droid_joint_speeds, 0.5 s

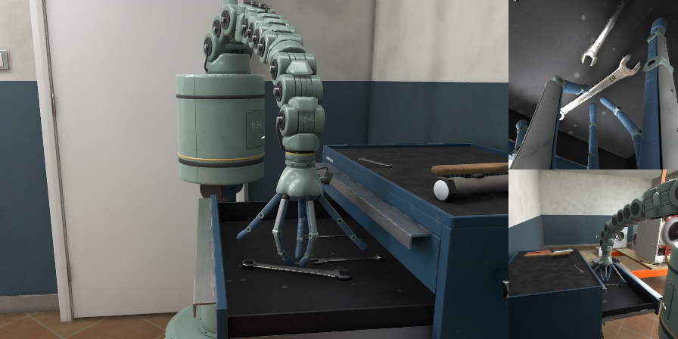R joints 31 35 9 3 3 21 25, 466 -439 32, 1 -5 -100, 27 -96 5, 29, tips 0 -21 191, 135 -44 168, 12 17 191, -12 17 191, -135 -44 168. Torso joints 286. Camera 792 -1234 400, -46 86 -20, 88 47 0

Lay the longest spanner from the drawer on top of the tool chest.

[0.16, 0.03, -0.10, -0.02, -0.04, -0.01, 0.05, 0.84, 0.000, 0.000, 0.000, 0.000, 0.000, 0.000, 0.000, 0.000, 0.000, 0.000, 0.000, 0.000, 0.000, 0.000, 0.000, 0.001]
